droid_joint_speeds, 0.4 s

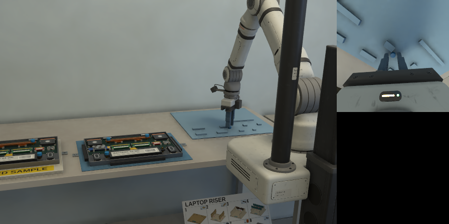R joints 0 42 110 0 28 -43, 565 2 848, 0 0 -100, 68 -73 0, 24. Torso joints 537. Base. Camera -994 756 1430, 91 -28 -30, -28 -96 1

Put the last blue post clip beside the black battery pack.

[0.00, 0.03, 0.00, 0.02, -0.03, -0.02, 0.78, 0.000, 0.000, 0.000, 0.000]
